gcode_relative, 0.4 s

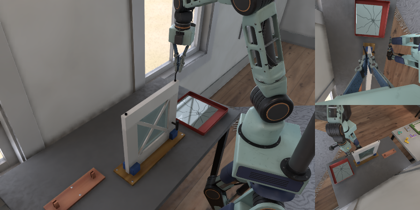R 398 -221 383, 1 0 -100, -100 4 -1, 3. Base. Camera 190 760 934, 23 -76 -61, -95 -31 2

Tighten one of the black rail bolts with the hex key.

G91 G1 X-12.3 Y3.5 Z0.0 A-0.2 B-0.1 C-16.1 S0.0
